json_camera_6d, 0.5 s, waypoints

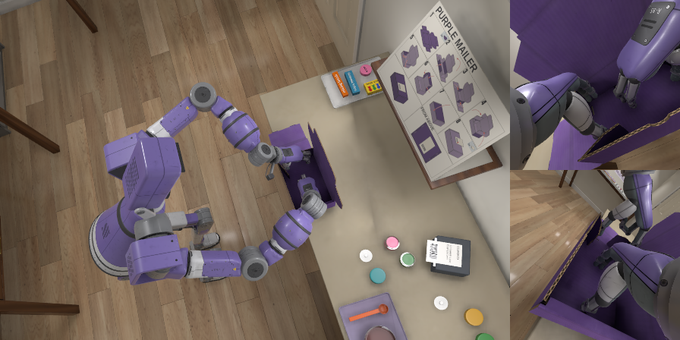R 209 93 1635, 25 29 92, -27 -89 36, 81, tips 14 -1 124, 23 95 125, 6 96 125, -10 41 65. L 167 -24 1645, 24 29 92, -92 37 12, 67, tips 15 -7 125, 23 -89 125, 6 -89 125, -10 -40 66. Base. Camera 1599, -15 -34 -93
{"right": {"position": [0.209, 0.093, 1.635], "rotation": [-0.929, 0.340, 0.146, -0.271, -0.894, 0.357], "gripper": 0.081, "thumb": [0.014, -0.001, 0.124], "index": [0.023, 0.095, 0.125], "middle": [0.006, 0.096, 0.125], "ring": [-0.010, 0.041, 0.065]}, "left": {"position": [0.167, -0.024, 1.645], "rotation": [0.309, 0.880, -0.361, -0.919, 0.373, 0.123], "gripper": 0.067, "thumb": [0.015, -0.007, 0.125], "index": [0.023, -0.089, 0.125], "middle": [0.006, -0.089, 0.125], "ring": [-0.010, -0.040, 0.066]}, "base": [0.000, 0.000, 0.000]}

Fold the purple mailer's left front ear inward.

{"right": {"position": [0.210, 0.098, 1.643], "rotation": [-0.930, 0.339, 0.140, -0.272, -0.894, 0.356], "gripper": 0.082, "thumb": [0.015, -0.002, 0.124], "index": [0.024, 0.096, 0.125], "middle": [0.006, 0.096, 0.125], "ring": [-0.010, 0.041, 0.065]}, "left": {"position": [0.162, -0.010, 1.651], "rotation": [0.304, 0.879, -0.368, -0.952, 0.290, -0.093], "gripper": 0.070, "thumb": [0.016, -0.004, 0.124], "index": [0.024, -0.089, 0.125], "middle": [0.006, -0.089, 0.125], "ring": [-0.010, -0.040, 0.067]}, "base": [0.000, 0.000, 0.000]}
